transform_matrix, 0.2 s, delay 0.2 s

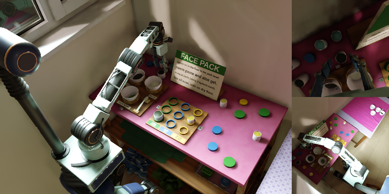R 691 115 64, 0 -1 -100, -17 -98 1, 68. Base. Camera -272 -727 1146, 47 51 -72, 62 -77 -13
matrix: 0.985 -0.173 0.004 0.691 -0.173 -0.985 -0.010 0.115 0.006 0.009 -1.000 0.064; gripper: 0.068
base: 0.000 0.000 0.000

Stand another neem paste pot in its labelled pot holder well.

matrix: 0.985 -0.173 0.004 0.686 -0.173 -0.985 -0.010 0.113 0.006 0.009 -1.000 0.046
